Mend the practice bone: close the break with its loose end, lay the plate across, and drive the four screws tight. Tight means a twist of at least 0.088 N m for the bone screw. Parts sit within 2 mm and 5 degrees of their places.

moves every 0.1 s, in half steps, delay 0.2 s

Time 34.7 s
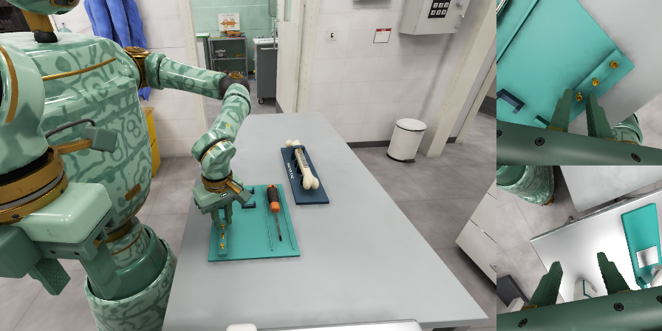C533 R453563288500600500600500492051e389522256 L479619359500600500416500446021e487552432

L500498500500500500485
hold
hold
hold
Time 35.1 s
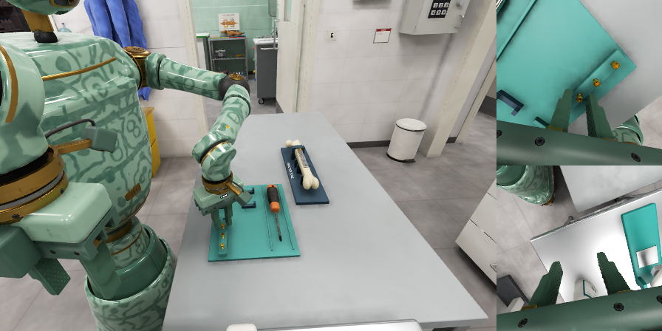C533 R453563288500600500600500492051e389522256 L479619359500600500416500446008e487552432

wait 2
L499488501
L499478501
L500468500
L500460500
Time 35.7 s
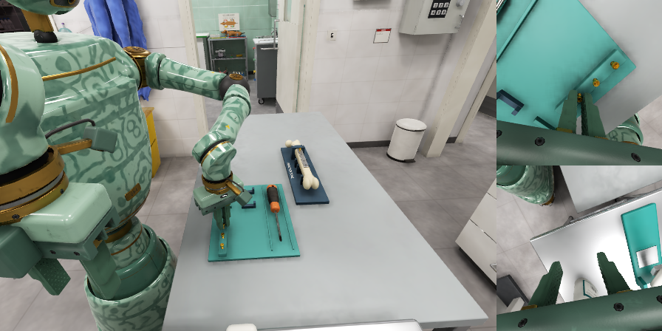C533 R453563288500600500600500492051e389522256 L479617360500600500416500446008e488550432

L503450503e506474505
L510444510500496500500
L532454530500484500500
L554470551500474500500
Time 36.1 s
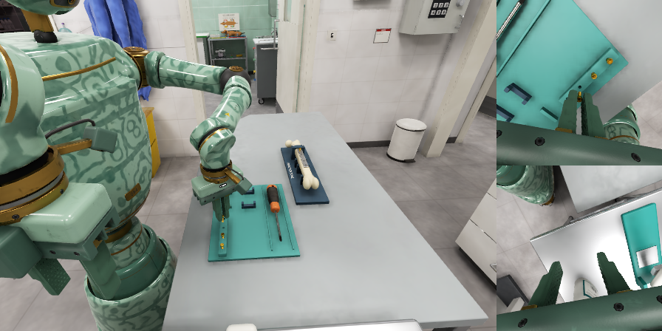C533 R453563288500600500600500492051e389522256 L479608360500600500416500445008e489544433

L568484564499468501500
L574492570500464500500
L577494573501462501500
L577494573501464501500
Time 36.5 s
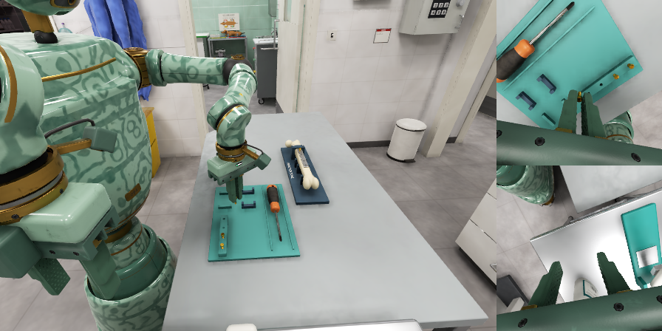C533 R453563288500600500600500492051e389522256 L492602371500600499429499430008e491540446

L580492573500464500500
L579492571501464499500
L579494571501464499500
L576494571501464499500
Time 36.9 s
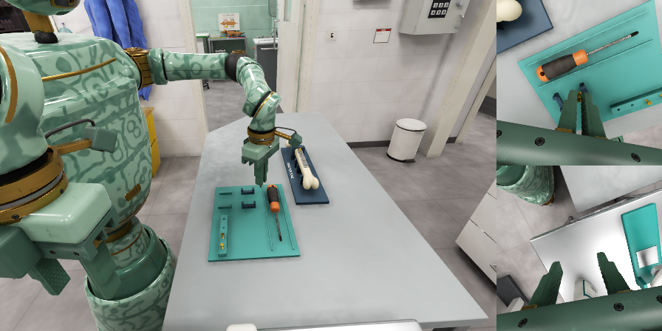C533 R453563288500600500600500492051e389522256 L509601386499600499451499413008e490539458

L579492571500464500500
L579492571500464500500
L579494571501464499500
L576494568501464499500
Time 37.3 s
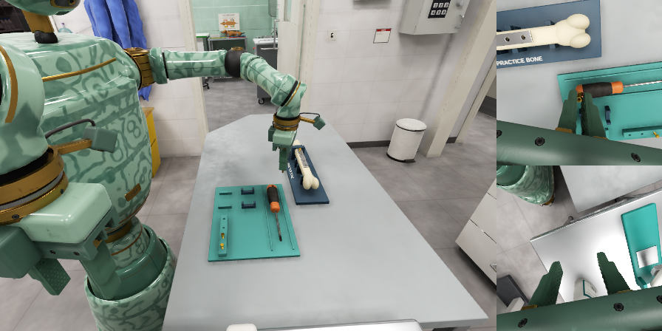C533 R453563288500600500600500492051e389522256 L527600401499600500476499403008e489538465

L561502558500470497500
L544514541500480497500
L525524523501488499500
L512528508
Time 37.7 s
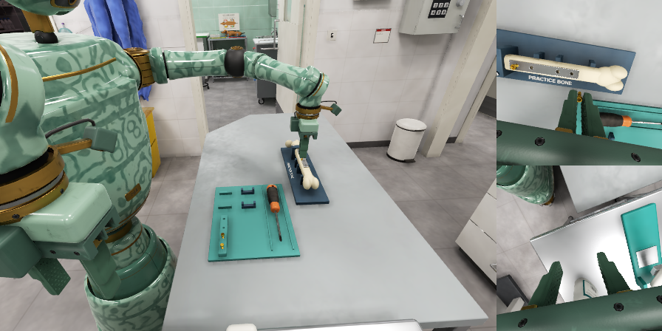C533 R453563288500600500600500492051e389522256 L541600415499600500499500400008e489539465

L501520501
hold
hold
L500498500
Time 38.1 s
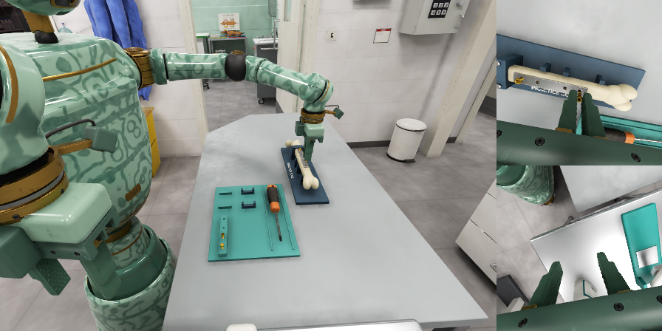C533 R453563288500600500600500492051e389522256 L544605417500600500503500400008e489541464

hold
hold
hold
L497500500
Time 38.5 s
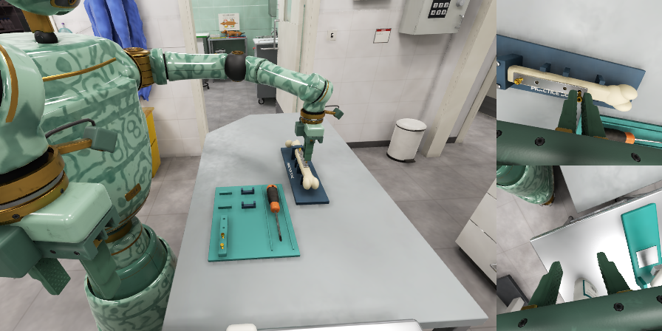C533 R453563288500600500600500492051e389522256 L544605417500600500503500400008e489541464

L497504500
L497506500
L497508500
L497506500
L499506501
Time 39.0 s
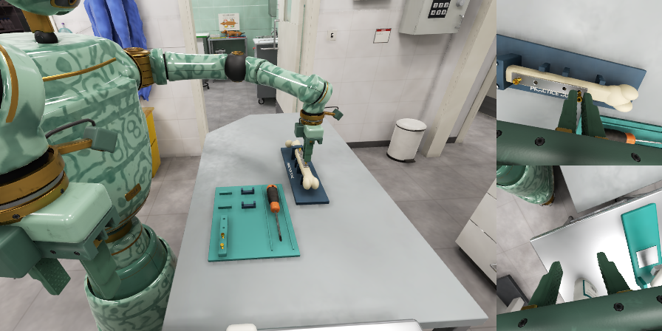C533 R453563288500600500600500492051e389522256 L543606417500600500503500400008e489542464

L499506501
L499506501
L500506500
L500498500
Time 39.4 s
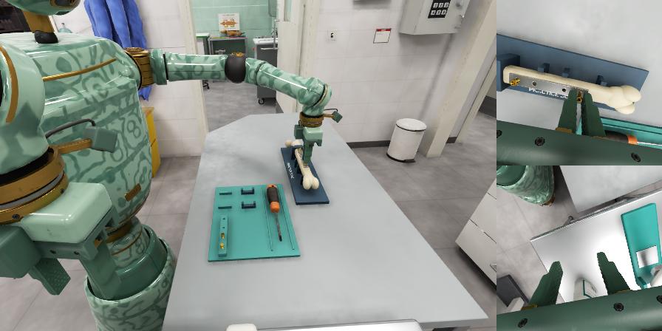C533 R453563288500600500600500492051e389522256 L543607417500600500503500400008e489542464

hold
hold
hold
hold
